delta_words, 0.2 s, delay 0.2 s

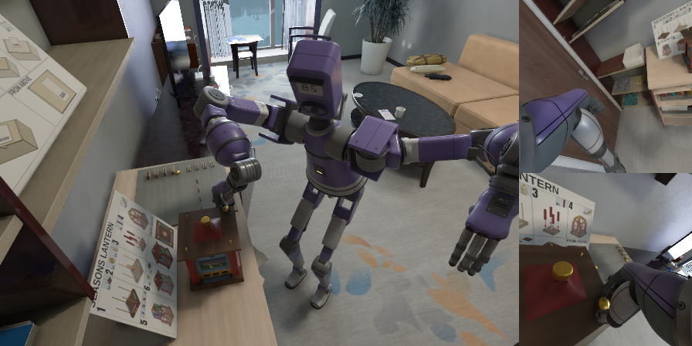R -142 684 651, 3 100 -2, -77 4 64, 18, tips 16 28 124, 24 61 125, 6 62 124, -11 43 56. L 426 525 370, 0 100 0, 66 0 75, 96, tips 15 12 123, 21 -106 124, 4 -106 125, -13 -107 122. Base. Camera 893, -3 63 77, 100 4 0

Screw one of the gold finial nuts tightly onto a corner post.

R away 1 ccw 17 tipright 1 open 4t500497500i500503500m500503500r500500500 L away 1 B500500500
